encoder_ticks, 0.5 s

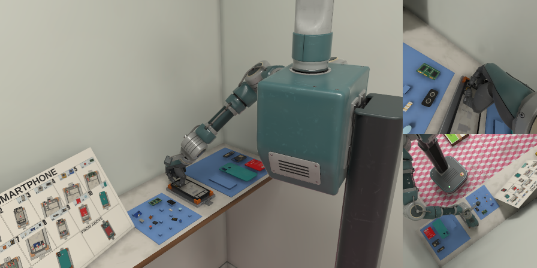R joints 76 38 -120 84 30 -46 100, 600 -192 881, 0 0 -100, 97 -23 0, 5, tips 18 33 106, 18 61 108, 6 43 72, -10 41 61, -21 38 56. Torso joints 860. Base. Camera -190 711 1630, 54 -74 -41, -82 -57 -5
2910,2485,685,3006,2395,1525,3183,5,18,33,106,18,61,108,6,43,72,-10,41,61,-21,38,56,860,0,0,2048

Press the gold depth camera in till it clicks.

2913,2473,674,2974,2408,1560,3164,8,18,30,106,18,64,108,6,43,74,-10,41,65,-21,39,58,861,0,0,2048
